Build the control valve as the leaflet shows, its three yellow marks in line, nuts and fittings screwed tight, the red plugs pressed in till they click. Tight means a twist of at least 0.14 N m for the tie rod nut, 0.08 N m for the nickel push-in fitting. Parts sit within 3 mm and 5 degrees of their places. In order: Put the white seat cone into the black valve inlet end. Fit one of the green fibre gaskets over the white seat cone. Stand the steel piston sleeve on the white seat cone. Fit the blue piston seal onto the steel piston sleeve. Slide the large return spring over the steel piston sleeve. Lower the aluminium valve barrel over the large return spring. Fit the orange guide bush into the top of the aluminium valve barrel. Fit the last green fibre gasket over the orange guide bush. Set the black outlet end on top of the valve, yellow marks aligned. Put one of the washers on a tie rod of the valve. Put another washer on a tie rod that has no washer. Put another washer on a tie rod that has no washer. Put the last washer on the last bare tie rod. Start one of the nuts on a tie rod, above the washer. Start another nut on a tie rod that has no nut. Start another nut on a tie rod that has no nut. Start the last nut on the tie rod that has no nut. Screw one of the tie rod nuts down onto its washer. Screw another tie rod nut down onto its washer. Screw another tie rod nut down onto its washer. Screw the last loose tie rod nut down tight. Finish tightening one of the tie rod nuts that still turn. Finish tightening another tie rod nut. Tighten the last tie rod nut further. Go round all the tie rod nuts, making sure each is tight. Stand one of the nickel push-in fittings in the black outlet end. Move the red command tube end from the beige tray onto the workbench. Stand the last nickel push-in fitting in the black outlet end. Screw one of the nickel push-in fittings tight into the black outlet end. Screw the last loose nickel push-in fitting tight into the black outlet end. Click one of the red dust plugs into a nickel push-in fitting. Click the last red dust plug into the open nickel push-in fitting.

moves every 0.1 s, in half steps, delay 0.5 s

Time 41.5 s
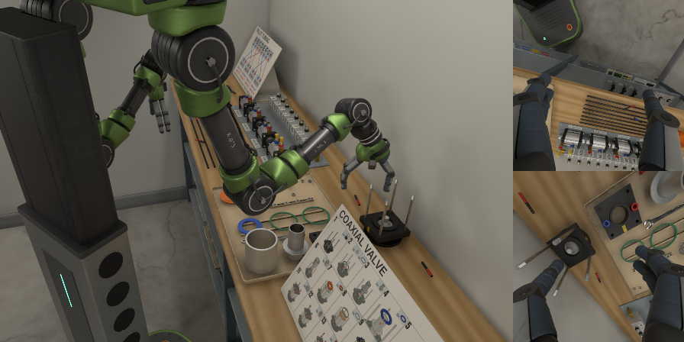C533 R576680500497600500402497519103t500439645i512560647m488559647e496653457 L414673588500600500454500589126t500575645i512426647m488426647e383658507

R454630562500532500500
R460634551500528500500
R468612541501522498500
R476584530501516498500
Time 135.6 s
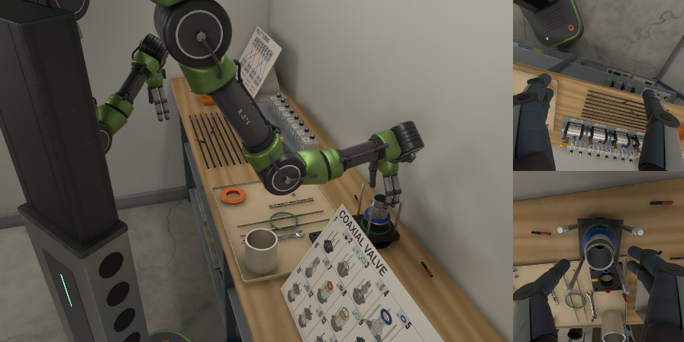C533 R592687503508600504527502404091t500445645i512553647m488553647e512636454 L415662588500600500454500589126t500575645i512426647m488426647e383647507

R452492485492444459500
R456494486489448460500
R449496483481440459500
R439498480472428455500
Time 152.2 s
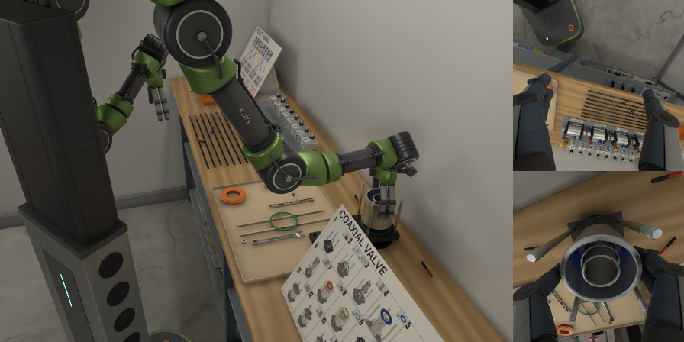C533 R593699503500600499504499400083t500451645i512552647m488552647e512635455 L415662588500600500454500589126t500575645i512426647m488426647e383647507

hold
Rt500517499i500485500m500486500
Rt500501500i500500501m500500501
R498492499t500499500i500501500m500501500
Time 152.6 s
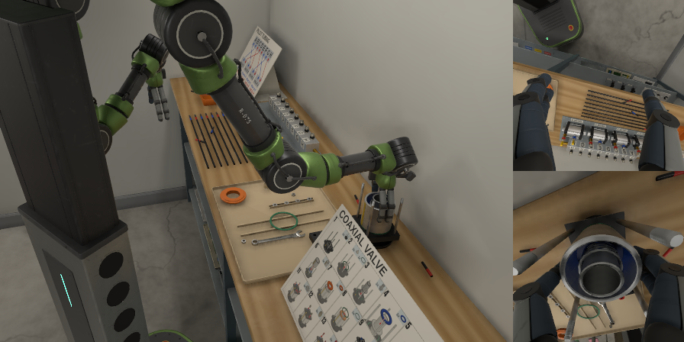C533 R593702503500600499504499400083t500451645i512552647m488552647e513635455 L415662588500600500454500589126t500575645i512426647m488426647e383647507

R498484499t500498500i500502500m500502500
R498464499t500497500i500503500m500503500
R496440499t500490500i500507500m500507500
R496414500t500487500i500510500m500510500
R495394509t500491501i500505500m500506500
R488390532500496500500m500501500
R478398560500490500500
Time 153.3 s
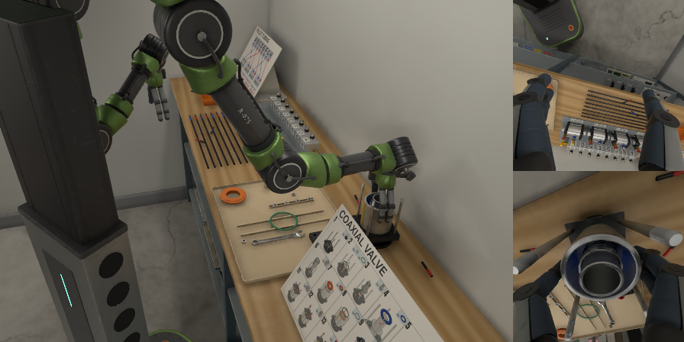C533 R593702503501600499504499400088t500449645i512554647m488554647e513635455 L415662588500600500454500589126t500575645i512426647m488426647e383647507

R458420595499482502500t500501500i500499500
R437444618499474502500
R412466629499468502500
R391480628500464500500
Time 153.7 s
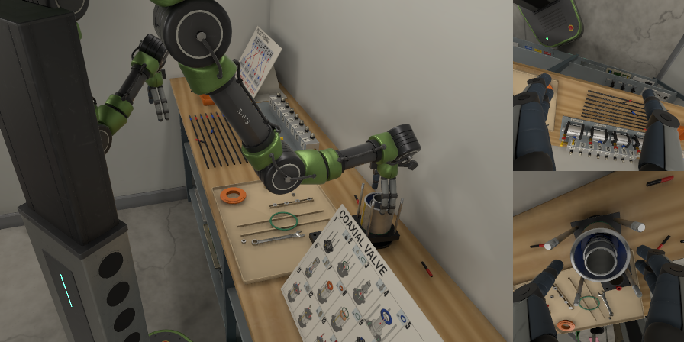C533 R593691503501600499504499400108t500437645i512562647m488563647e512636455 L415662588500600500454500589126t500575645i512426647m488426647e383647507

R376488623500462500500
R366494619502460501500
R365496617501460503500
R362498613501458503500
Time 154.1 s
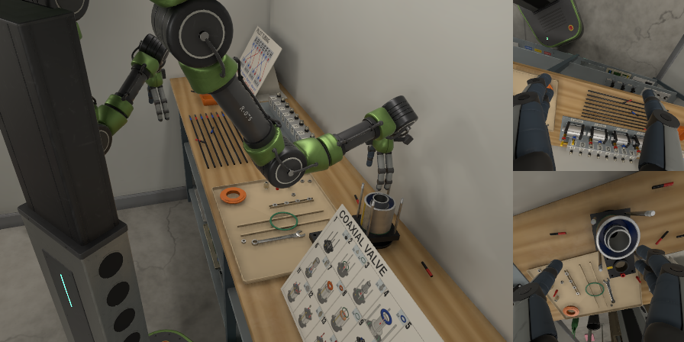C533 R588677515501600499512499401107t500438646i512561647m488562647e513634460 L415662588500600500454500589126t500575645i512426647m488426647e383647507

R358500601501458503500
R350500583502458501500
R340498558502460501500
R330498538502460501500
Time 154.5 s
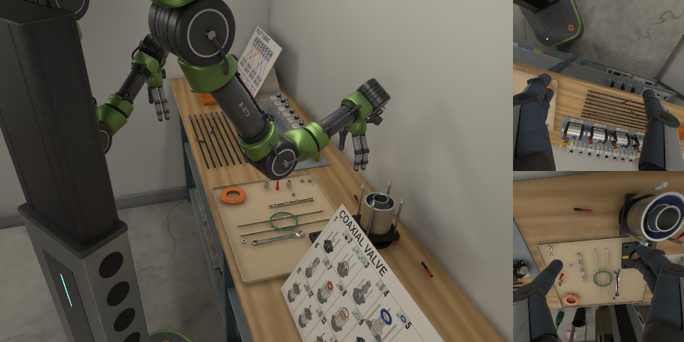C533 R571675535501600498531498405107t500438646i512561647m488562647e508634467 L415662588500600500454500589126t500575645i512426647m488426647e383647507

R323498522501458503500
R322500515501458503500
R323502511501458503500
R328510509501462503500
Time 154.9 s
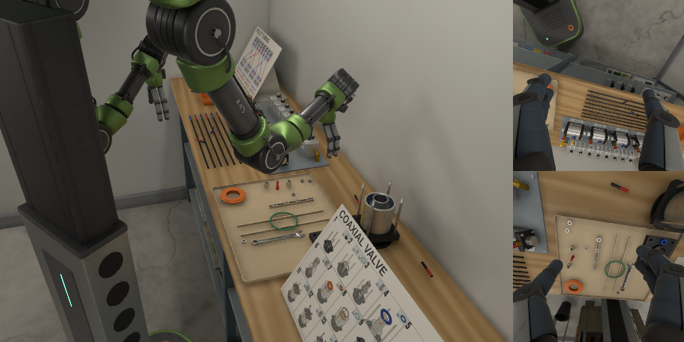C533 R549675552501600499551499414107t500438646i512561647m488562647e501635474 L415662588500600500454500589126t500575645i512426647m488426647e383647507

R346534501499466502500
R367564491499472502500
R392602479499478502500
R410630471501482503500
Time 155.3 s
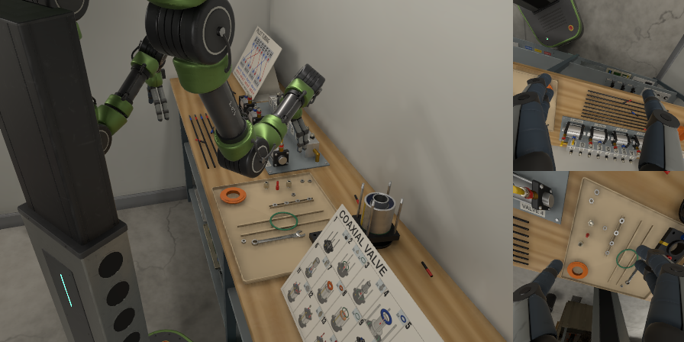C533 R523675557501600499569499427107t500438646i512561647m488562647e491638472 L414662588500600500454500589126t500575645i512426647m488426647e383647507

R425644466502486501500
R434644465502488501500
R448622468502490501500
R460592475
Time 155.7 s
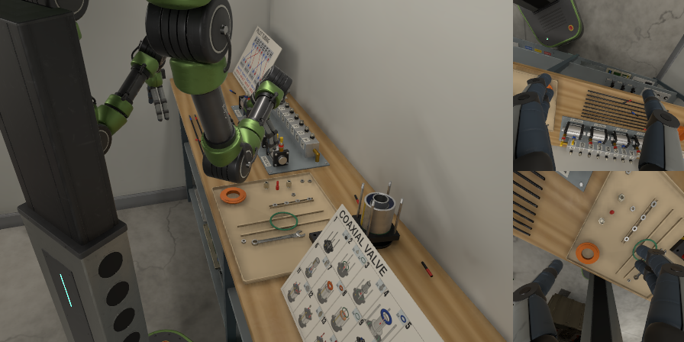C533 R498679558501600499581499442107t500438646i512561647m488562647e482641469 L414662588500600500454500589126t500575645i512426647m488426647e383647507

R476554485
hold
R495510496
hold
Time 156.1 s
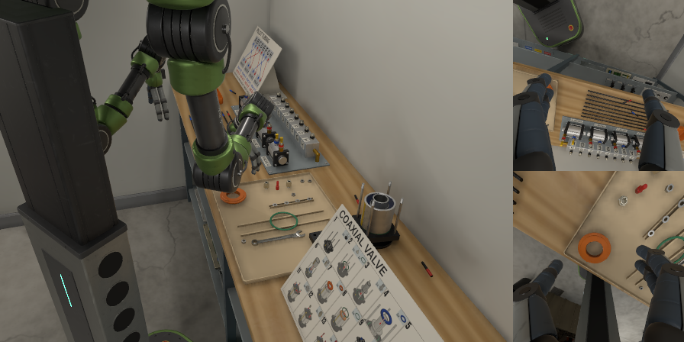C533 R486700554500600499586500449107t500438646i512561647m488562647e477644462 L414662588500600500454500589126t500575645i512426647m488426647e383647507

hold
hold
hold
hold
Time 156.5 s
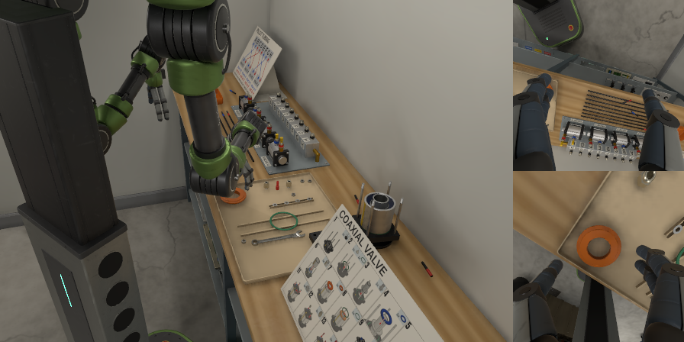C533 R480711551500600500587500452107t500438646i512561647m488562647e475644459 L414662588500600500454500589126t500575645i512426647m488426647e383647507

hold
R501498496
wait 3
R501500498
hold
hold
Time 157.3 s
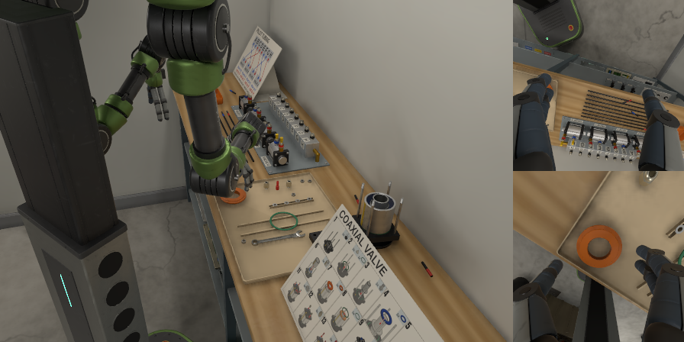C533 R480712551500600500587500452107t500438646i512561647m488562647e475645459 L414662588500600500454500589126t500575645i512426647m488426647e383647507

R499508497i500501500m500501500
R499522497t500504500i500497500m500498500
R497542497t500501500i500499500
R497558497t500506501i500496501m500496501
R498562495t500499500i500500499m500499500
R498556495
R499542497i500501499m500501499
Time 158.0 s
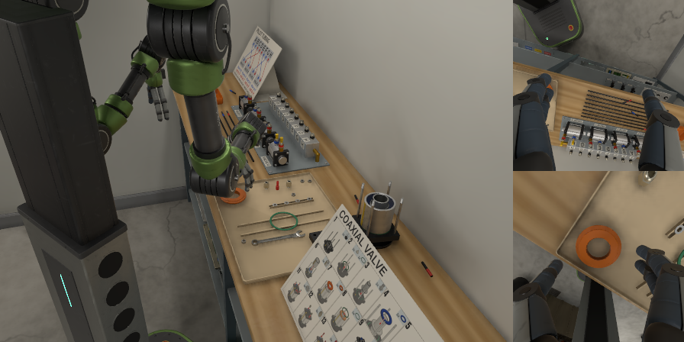C533 R481712551500600500587500452107t500438646i512561647m488562647e475645459 L414662588500600500454500589126t500575645i512426647m488426647e383647507

R501528498i500501500
hold
hold
hold
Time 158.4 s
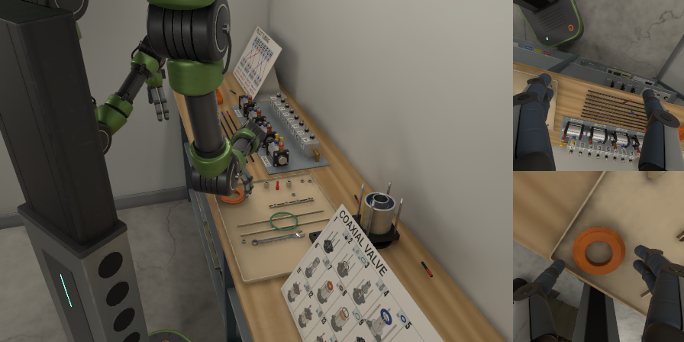C533 R480720551500600500587500452100t500442646i512559647m488559647e476644461 L414662588500600500454500589126t500575645i512426647m488426647e383647507

hold
hold
hold
hold
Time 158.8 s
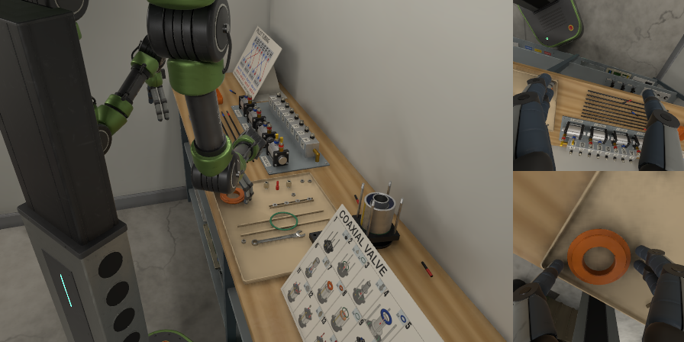C533 R480725551500600500588500452104t500439646i512560646m488560647e476644462 L414662588500600500454500589126t500575645i512426647m488426647e383647507

Rt500505500i500495500m500495500
hold
Ri500495500m500495500
Rt500505500i500495500m500494500
Rt500505500i500494500m500494500
Rt500505500i500494500m500494500
Rt500499500i500494500m500499500
Rt500504500i500497500m500497500
Rt500511501i500493501m500492501
Rt500519500i500489501m500487501
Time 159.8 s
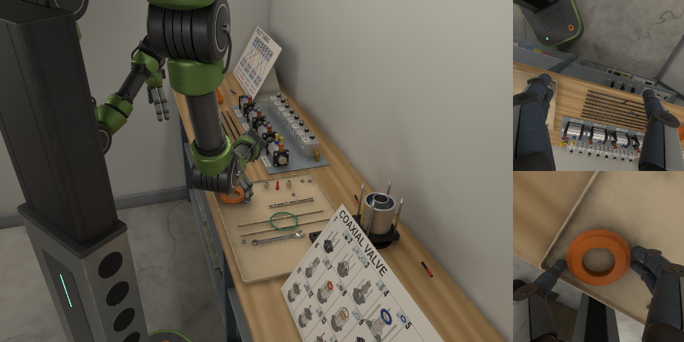C533 R480726551500600500587500452091t500445646i512554646m488553646e476644462 L414662588500600500454500589126t500575645i512426647m488426647e383647507

R499488497t500519499i500487500m500486500
R501470498i500485500m500485500
R503436497m500484500
R508396495
R511362493503502499500
R514338490503504499500
R517326489507504498500
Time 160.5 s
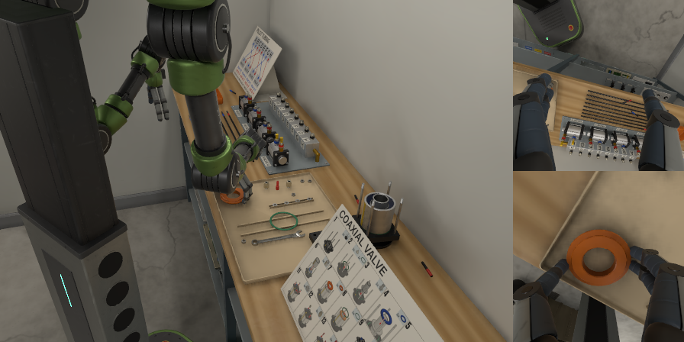C533 R480726551500600500587500452086t500448646i512551647m488551647e476644462 L414662588500600500454500589126t500575645i512426647m488426647e383647507

R519320488511504498500
R520320486516504497500
R521320484518504498500
R520318486520504497500
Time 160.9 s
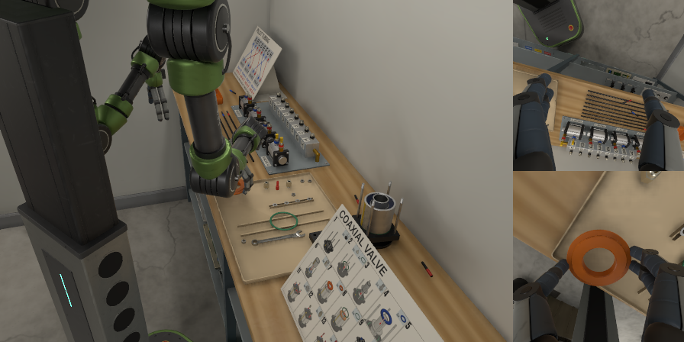C533 R481715551500600500587500452085t500449645i512551647m488551647e475645459 L414662588500600500454500589126t500575645i512426647m488426647e383647507

R520318486523504496500
R520318486525504496500
R518320485525504494500
R526330482523506496500
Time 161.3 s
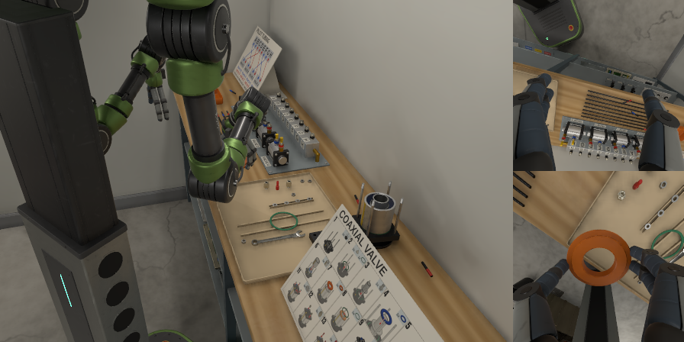C533 R484689550501600505586502450085t500449645i512551647m488551647e475645455 L414662588500600500454500589126t500575645i512426647m488426647e383647507

R541348477519510494500
R568382466515516495500
R603422453513522494500
R631458440511528493500
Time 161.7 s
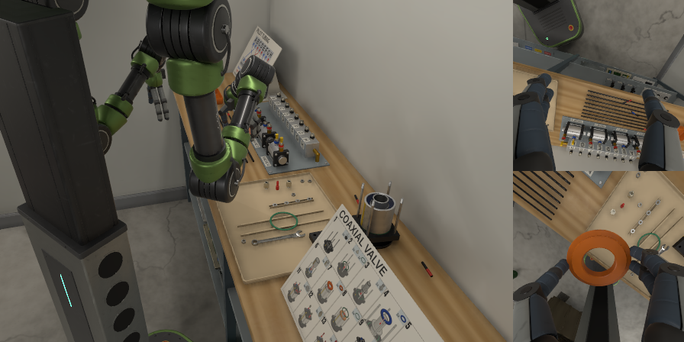C533 R487658548503598518585507448085t500449645i512551647m488551647e476645456 L414662588500600500454500589126t500575645i512426647m488426647e383647507

R649482431510532491500
R657494426507534492500
R660498425503536492500
R662498425503536492500
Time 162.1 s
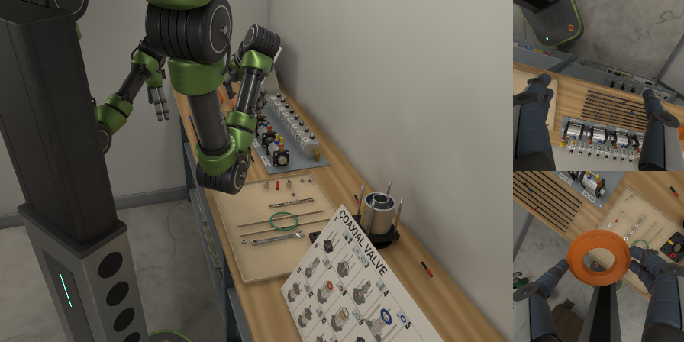C533 R492636546506596528584511446085t500449645i512551647m488551647e480643463 L414662588500600500454500589126t500575645i512426647m488426647e383647507

R661498427503536491500
R663500428501536492500
R663500428498536495500
R665500429494536500500
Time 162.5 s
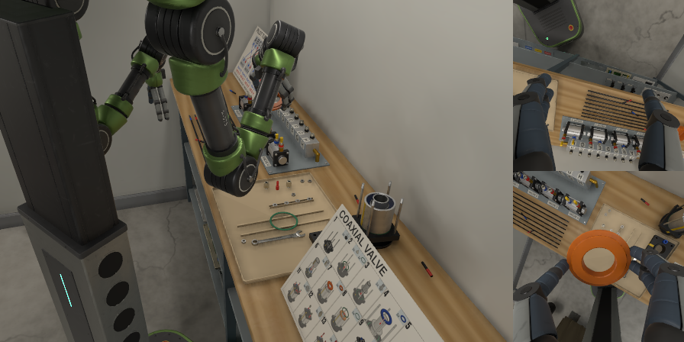C533 R515629536514593533574512434085t500449645i512551647m488551647e486643460 L415662588500600500454500589126t500575645i512426647m488426647e383647507

R665498429490536505500
R660504429489534507500
R653516433490532509500
R630544442490528509500
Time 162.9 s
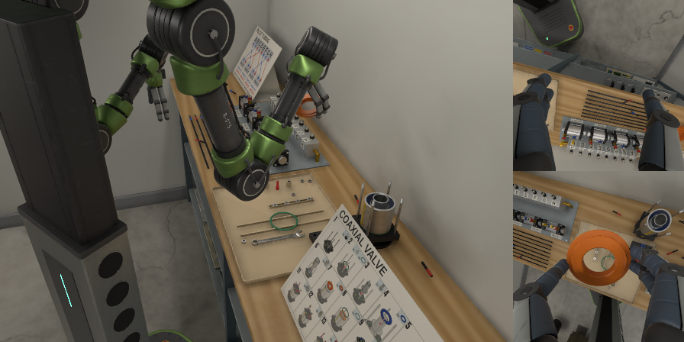C533 R540629525524592531561511421085t500449645i512551647m488551647e492643457 L415662588500600500454500589126t500575645i512426647m488426647e383647507

R602582455491524514500
R574620468488518515500
R553648477487512519500
R543664482486510520500
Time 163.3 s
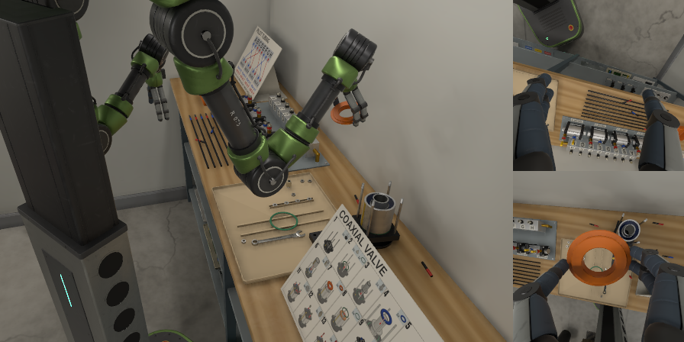C533 R565629514527594523545509411085t500449645i512551647m488551647e504639457 L415662588500600500454500589126t500575645i512426647m488426647e383647507

R537672486487508523500
R533672486487508525500
R528664489486506527500
R521644491487504523500
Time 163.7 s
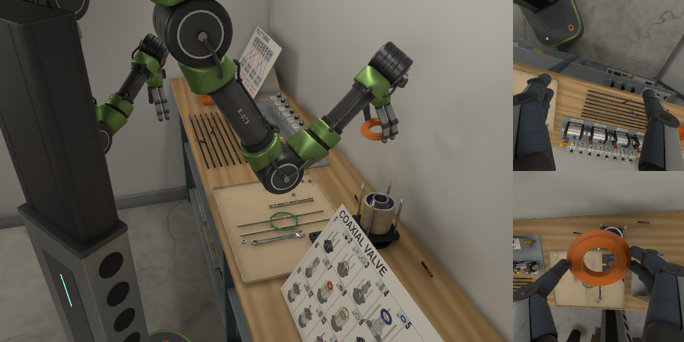C533 R584639506523596514532507405085t500449645i512551647m488551647e511636456 L415662588500600500454500589126t500575645i512426647m488426647e383647507

R510614495490502515500
R501582496
R498550499497500503500
R496528499
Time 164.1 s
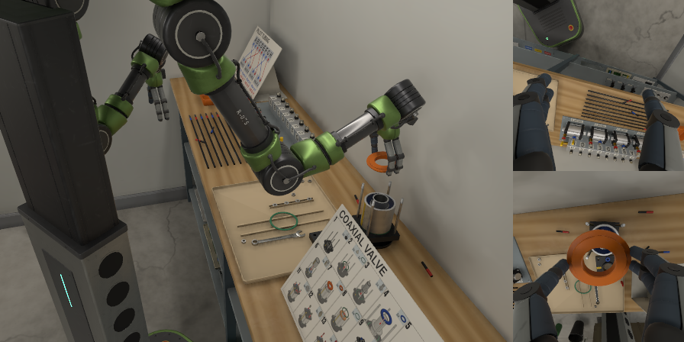C533 R590664504511599507527504404085t500449645i512551647m488551647e512636455 L415662588500600500454500589126t500575645i512426647m488426647e383647507

hold
hold
hold
hold
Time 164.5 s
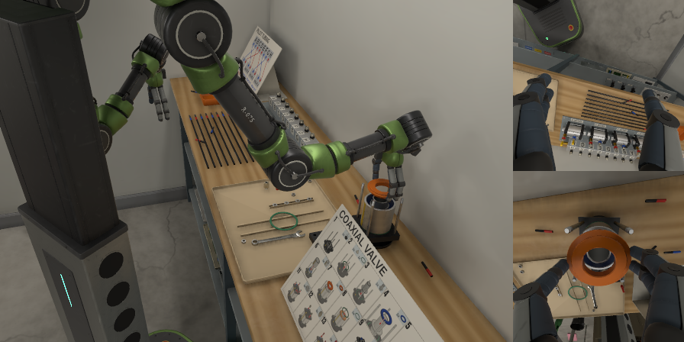C533 R593684503500600501525500403085t500449645i512551647m488551647e516634456 L415662588500600500454500589126t500575645i512426647m488426647e383647507

hold
hold
hold
hold
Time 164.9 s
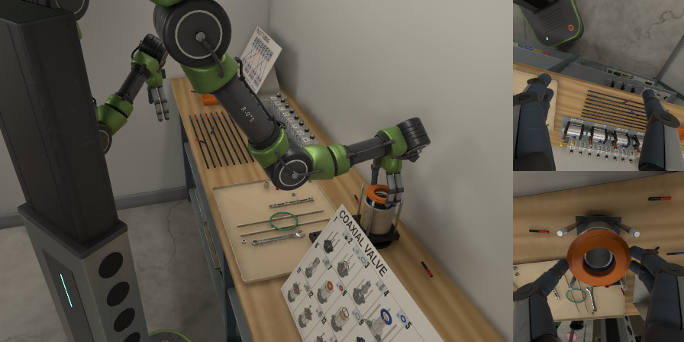C533 R593688502500600500525500403085t500449645i512551647m488551647e516633456 L415662588500600500454500589126t500575645i512426647m488426647e383647507

hold
hold
hold
R496498500
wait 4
R496498500
R496500500
R496504500499500497500
R497506501
R498508499
R498506499
R498504499
R496502499
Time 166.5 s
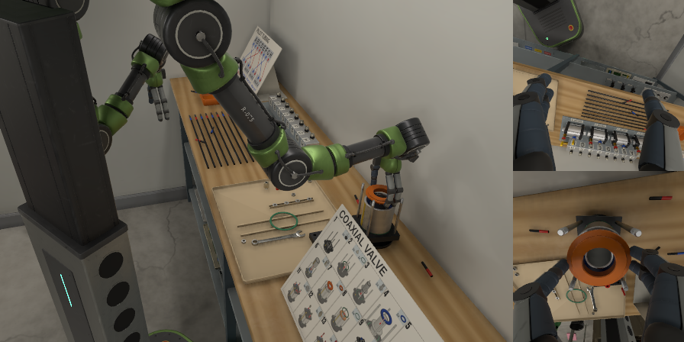C533 R593688503500600500525500403085t500449645i512551647m488551647e516634456 L415662588500600500454500589126t500575645i512426647m488426647e383647507

hold
hold
hold
R498504499
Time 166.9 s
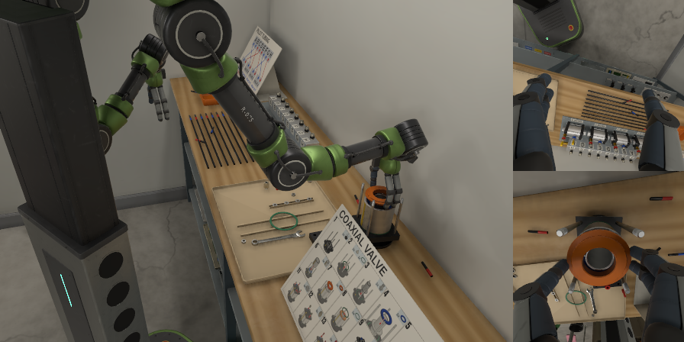C533 R593689503501600499525499403085t500449645i512551647m488551647e515634456 L415662588500600500454500589126t500575645i512426647m488426647e383647507

R498510499
R498516499
R498518499
R498516499
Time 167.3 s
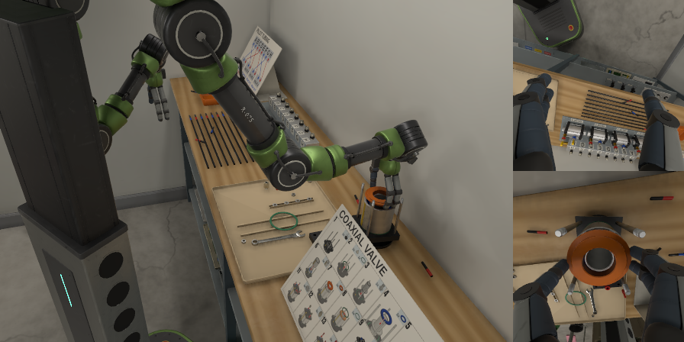C533 R593690503501600499525499403085t500449645i512551647m488551647e515634456 L415662588500600500454500589126t500575645i512426647m488426647e383647507

R498510499
R496506499
hold
hold
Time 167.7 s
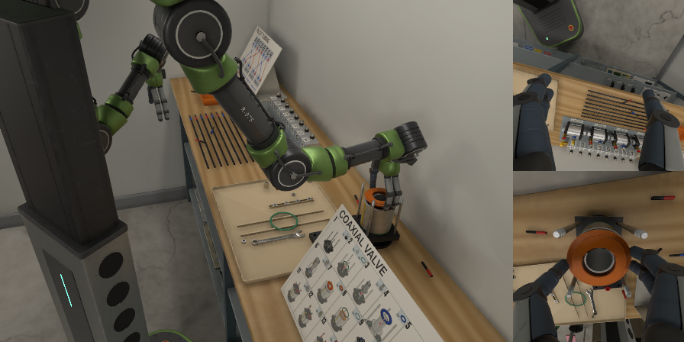C533 R593691503501600499525499403085t500449645i512551647m488551647e515634456 L415662588500600500454500589126t500575645i512426647m488426647e383647507

hold
Rt500513500i500489500m500489500
R498496499t500504500i500496500m500496500
R498492499t500499500i500501500m500501500
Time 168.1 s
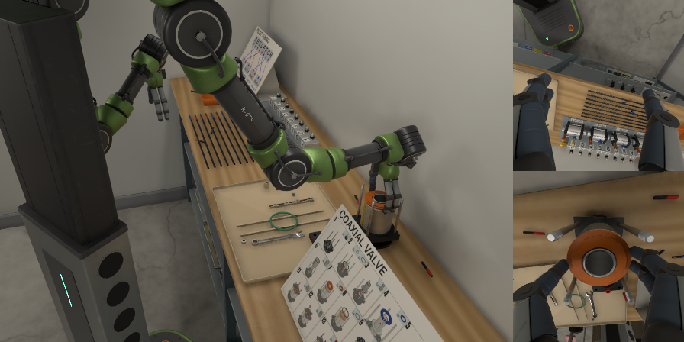C533 R593694503501600499525499403085t500449645i512551647m488551647e515634456 L415662588500600500454500589126t500575645i512426647m488426647e383647507

R498484499t500498500i500502500m500502500
R497466501t500497500i500503500m500503500
R495446502t500496500i500504500m500504500
R481430516500498500500t500491500i500507500m500507500
R464428534500496500500t500493500
R435442561500492500500t500496500
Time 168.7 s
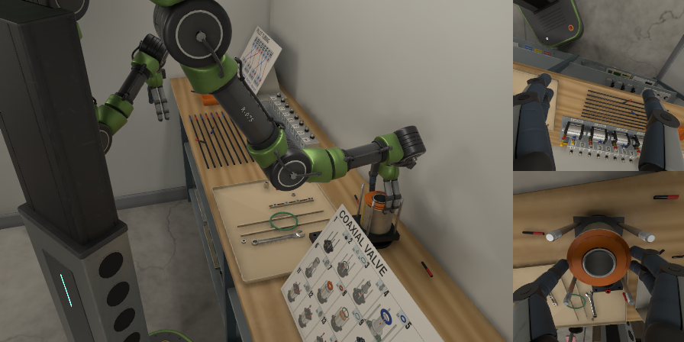C533 R593694503501600499525499403087t500448645i512552647m488552647e515634456 L415662588500600500454500589126t500575645i512426647m488426647e383647507

R407462583499488502500
R384482596499484502500
R368492596501482503500
R357496581502482501500
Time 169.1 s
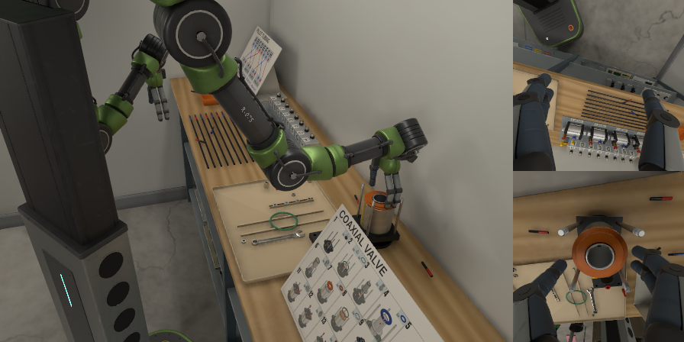C533 R593689503501600499525499403094t500444645i512555647m488555647e515634456 L415662588500600500454500589126t500575645i512426647m488426647e383647507

R349498562502482501500
R342498529502482501500
R340502501501482503500
R348518480501482503500
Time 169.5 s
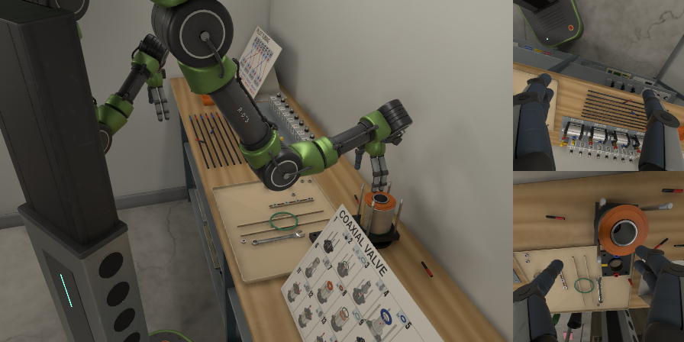C533 R583680512501600499529499404104t500439645i512560647m488560647e509636459 L415662588500600500454500589126t500575645i512426647m488426647e383647507

R360542470501484503500
R384578468499486502500
R406610467500490500500
R424632468500492500500
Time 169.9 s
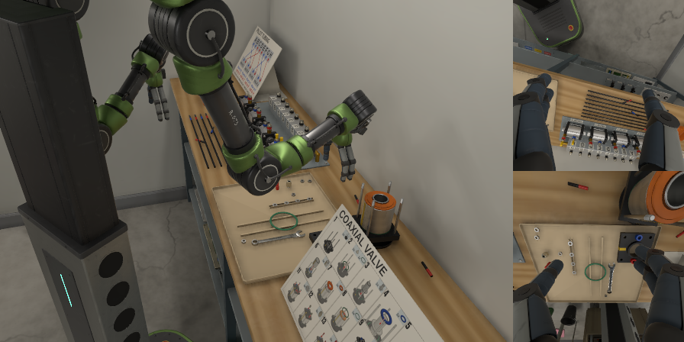C533 R559680526501600500539499408104t500439645i512560647m488560647e497641459 L415662588500600500454500589126t500575645i512426647m488426647e383647507

R435638469500494500500
R450616475502494501500
R461588479
R477552487
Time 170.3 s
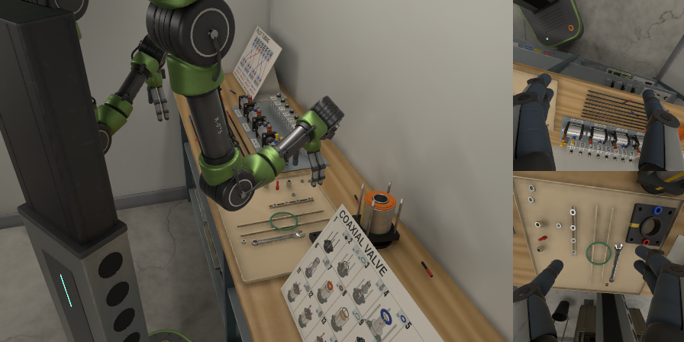C533 R536685522500600500547500412104t500439645i512560647m488560647e482646450 L414662588500600500454500589126t500575645i512426647m488426647e383647507

hold
R495510496500500500500
hold
hold
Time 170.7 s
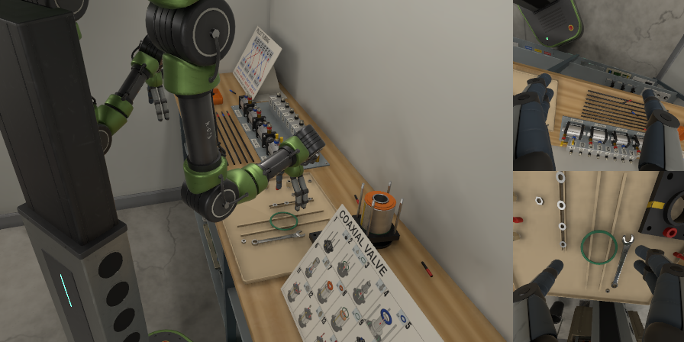C533 R526705518500600500550500414104t500439645i512560647m488560647e473647442 L415662588500600500454500589126t500575645i512426647m488426647e383647507

hold
hold
hold
hold
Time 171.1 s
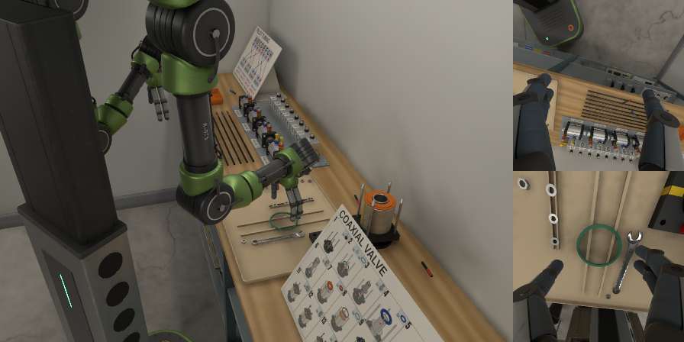C533 R523712517500600500551500414104t500439645i512560647m488560647e471647440 L415662588500600500454500589126t500575645i512426647m488426647e383647507

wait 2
R501510498t500501500m500499500
R501522498
R501544498
R499558497
R498562499
R498556499
R498542499
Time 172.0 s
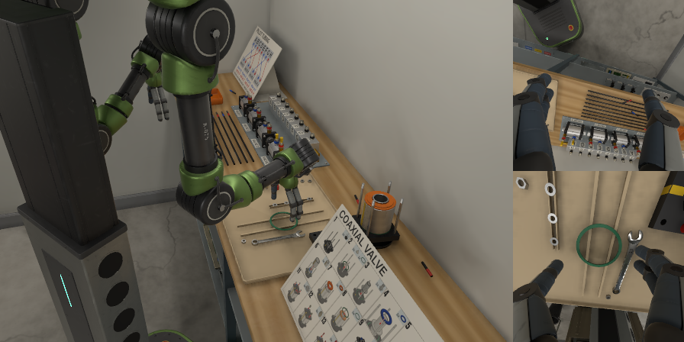C533 R523712517500600500551500414104t500439645i512560647m488560647e471647440 L415662588500600500454500589126t500575645i512426647m488426647e383647507

R499528497
hold
Ri500499500
hold
